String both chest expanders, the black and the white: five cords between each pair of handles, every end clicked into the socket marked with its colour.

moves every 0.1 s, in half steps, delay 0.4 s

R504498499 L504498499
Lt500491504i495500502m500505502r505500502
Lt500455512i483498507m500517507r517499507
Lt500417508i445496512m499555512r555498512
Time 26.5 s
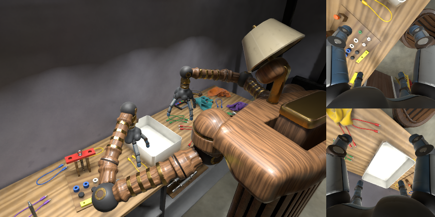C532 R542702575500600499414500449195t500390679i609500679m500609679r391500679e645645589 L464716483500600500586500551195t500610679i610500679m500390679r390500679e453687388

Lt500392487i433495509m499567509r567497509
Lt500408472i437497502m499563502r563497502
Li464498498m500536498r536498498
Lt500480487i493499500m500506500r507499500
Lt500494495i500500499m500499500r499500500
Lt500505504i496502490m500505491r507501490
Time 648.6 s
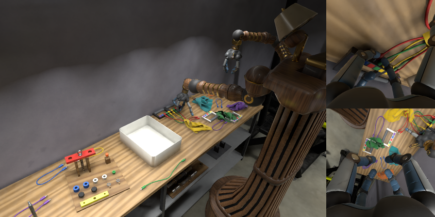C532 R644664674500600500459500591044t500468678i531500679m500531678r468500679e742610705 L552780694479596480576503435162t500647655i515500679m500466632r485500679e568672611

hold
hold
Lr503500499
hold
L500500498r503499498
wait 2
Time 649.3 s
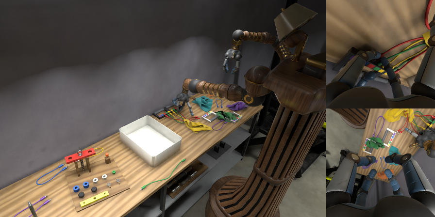C532 R644664674500600500459500591044t500468678i531500679m500531678r468500679e742610705 L552780694479596480576503435162t500647655i512500679m500466632r487500679e568673611

Li499501500r501499499
Lr500499500
Lr499498500
Lr499498501
Lr499498502
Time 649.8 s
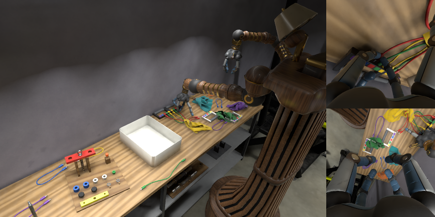C532 R644664674500600500459500591044t500468678i531500679m500531678r468500679e742610705 L552780694479596480576503435162t500647655i512500679m500466632r489500678e569673611

L500498498
L498498498
L496498501i501499500r502502498
L496500501r502503497
Li501498500r500503498
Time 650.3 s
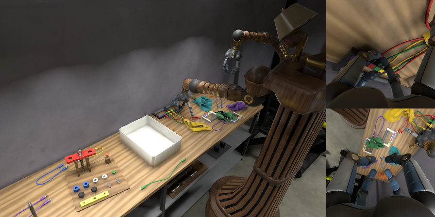C532 R644664674500600500459500591044t500468678i531500679m500531678r468500679e742610705 L552780694479596480576503435162t500647655i512501679m500466632r487499679e569673611

Lr501502498
Li500497500r502500498
Li499497500r503498499
Li498498499r503496500
Li497499499r506495499
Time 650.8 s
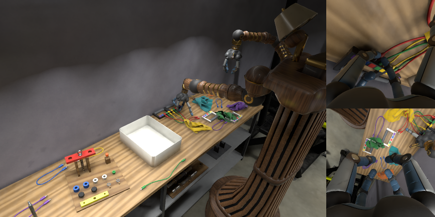C532 R644664674500600500459500591044t500468678i531500679m500531678r468500679e742610705 L552780695479596480576503435162t500647655i513500679m500466632r487502678e570673612

hold
hold
Li504500500r492501501
Li508500501
Lr492502501
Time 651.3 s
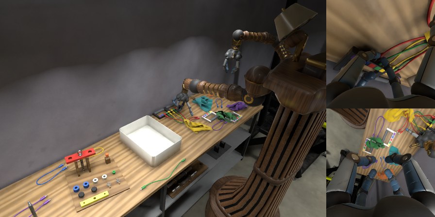C532 R644664674500600500459500591044t500468678i531500679m500531678r468500679e742610705 L552780695479596480576503435162t500647655i513499679m500466632r488500678e570673612

Li503500500r493501500
Li498500499r493501500
Li495500499r494500501
Li496500500r496499502
Li498500500r502498502
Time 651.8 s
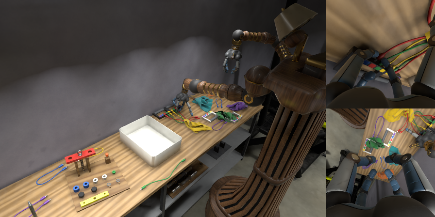C532 R644664674500600500459500591044t500468678i531500679m500531678r468500679e742610705 L552780695479596480576503435162t500647655i519499680m500466632r484500678e570673612

Lr508497499
Lr508497499
hold
Li501501500r499501501
Lr495503502
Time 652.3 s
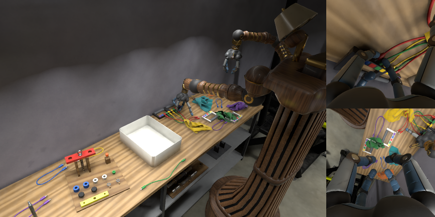C532 R644664674500600500459500591044t500468678i531500679m500531678r468500679e742610705 L552780695479596480576503435162t500647655i516499680m500466632r481500679e570673612

Lr491505502
L507496491r495503501
L510496486r498500500e498496500
L512498484r501498500
L512498486i501500500r502498500
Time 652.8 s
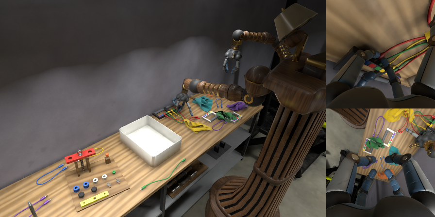C532 R644664674500600500459500591044t500468678i531500679m500531678r468500679e742610705 L551780695479596480576503435162t500647655i516500679m500466632r483500679e570673612

L506498489
hold
hold
hold
hold
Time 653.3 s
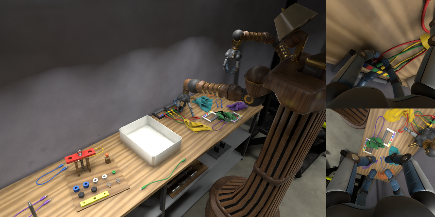C532 R644664674500600500459500591044t500468678i531500679m500531678r468500679e742610705 L554780692479596480576503435162t500647655i517500679m500466632r482500679e567672610

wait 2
L499496496505502493500
L497498494510506486500
L494500489515510482500
L494500489519510479500
L495498491517510481500
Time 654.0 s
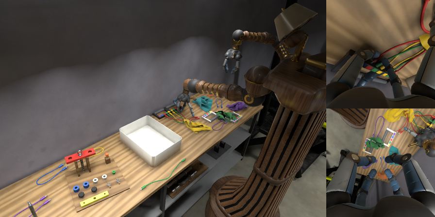C532 R644664674500600500459500591044t500468678i531500679m500531678r468500679e742610705 L554780692480596480576503435162t500647655i517500679m500466632r483500679e566672610

L497498492514508484500e475508469
hold
L500500498
Lr499500500
hold
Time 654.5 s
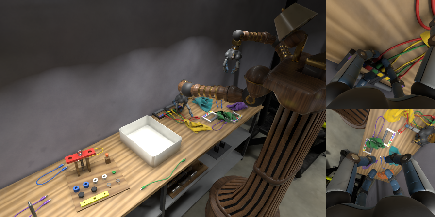C532 R644664673500600500459500591044t500468678i531500679m500531678r468500679e742610705 L553780691496600496570500428162t500647655i517500679m500466632r483500679e553673596

hold
hold
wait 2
L499502496502500498500
L499506496503500495500
L499506496503500495500
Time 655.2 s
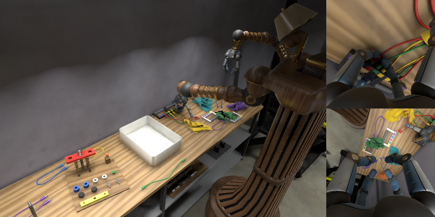C532 R644664674500600500459500591044t500468678i531500679m500531678r468500679e742610705 L553780691497600497570500428162t500647655i517500679m500466632r484500678e553673595

L498506498504498497500
hold
L500502498502500500500i501500499
Li501499499
Li502499500
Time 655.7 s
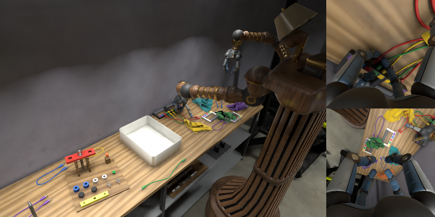C532 R644664673500600500459500591044t500468678i531500679m500531678r468500679e742610705 L553782691500600499570500429162t500647655i517500679m500466632r484501678e552674593

hold
Li492499499r508498499
Lr508497499
Li492500499r508497499
Li492500499r508498498
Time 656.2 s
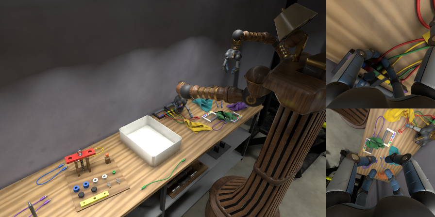C532 R644664674500600500459500591044t500468678i531500679m500531678r468500679e742610705 L553782691500600500570500429162t500647655i517500678m500466632r484501678e552674593

Lr508498498
Li492501498r510498497
Li489501496r513498494
Li485502493r515498491
Li483502490r513498493
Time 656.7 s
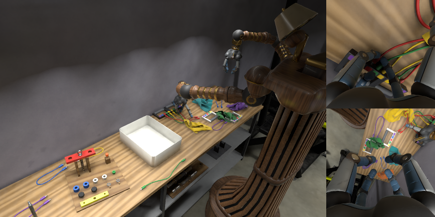C532 R644664673500600500459500591044t500468678i531500679m500531678r468500679e742610705 L553782691500600500570500429162t500647655i513500680m500466632r488500680e552674593

Li484502491r511498493
hold
hold
hold
L500502498
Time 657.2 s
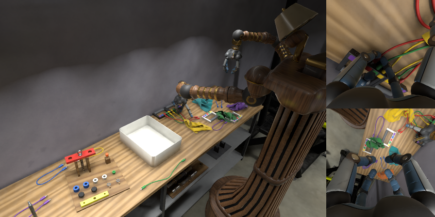C532 R644664673500600500459500591044t500468678i531500679m500531678r468500679e742610705 L553781691500600500570500429162t500647655i511502680m500466632r489500680e551674593

L498500500
L496500503
L497500505i499494498r506500496
L495500505i501490499
L495500505i503487499r507498495
Li499487498r509496494
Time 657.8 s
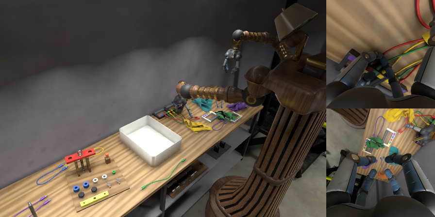C532 R644664674500600500459500591044t500468678i531500679m500531678r468500679e742610705 L553781691500600500570500429162t500647655i508504679m500466632r489501680e552674593

Li495488495r511493493
Li488489493r513492492
hold
L494498503i492502498r502498500
Li492504499r503498500
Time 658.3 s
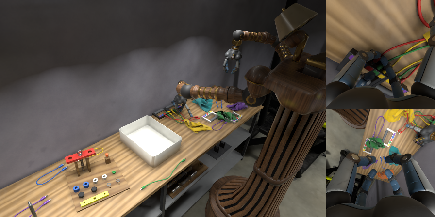C532 R644664673500600500459500591044t500468678i531500679m500531678r468500679e742610705 L553782692500600500570499428162t500647655i514500679m500466632r491502678e553674594

Li492505498r505497499
Li489502496r508494497
Li485499492r511490494
Li484496491r512488492
hold
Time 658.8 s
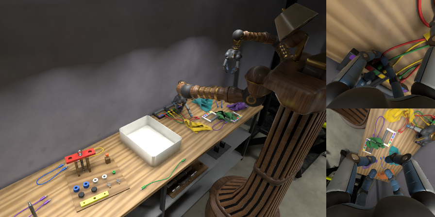C532 R644664673500600500459500591044t500468678i531500679m500531678r468500679e742610705 L553781692500600500570500428162t500647655i512502680m500466632r489503679e553674594

L498502498
L499502496
hold
hold
hold
